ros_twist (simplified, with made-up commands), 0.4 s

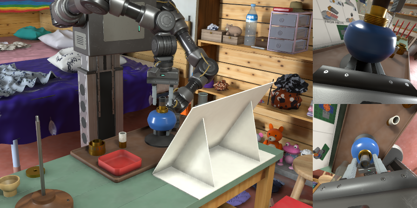R 566 -97 161, 0 0 -100, -69 -73 0, 46. L 563 -95 42, 70 -70 -14, -71 -70 0, 36. Camera 1628 -883 592, -77 55 -32, 58 82 2

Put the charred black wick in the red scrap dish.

right_twist: {linear: {x: 0.000, y: -0.001, z: -0.001}, angular: {x: 0.00, y: 0.00, z: 0.00}}
right_gripper: {position: 0.022}
left_twist: {linear: {x: 0.000, y: 0.000, z: 0.000}, angular: {x: 0.00, y: 0.00, z: 0.00}}
left_gripper: {position: 0.022}
